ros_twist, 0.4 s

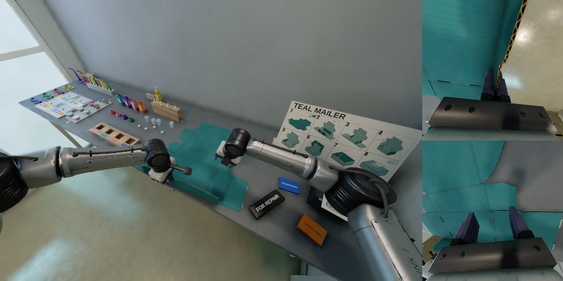R 607 -59 832, 26 18 -95, -39 -88 -27, 60. L 531 181 804, 0 0 -100, -92 40 0, 2. Head 0 47. Camera 240 0 1351, 68 0 -73, 0 -100 0

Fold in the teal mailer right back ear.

right_twist: {linear: {x: 0.131, y: -0.032, z: -0.001}, angular: {x: 0.18, y: -0.20, z: 0.54}}
right_gripper: {position: 0.060}
left_twist: {linear: {x: -0.036, y: -0.037, z: 0.000}, angular: {x: 0.00, y: 0.00, z: 0.58}}
left_gripper: {position: 0.000}
head: {pan: 0.00, tilt: 0.00}
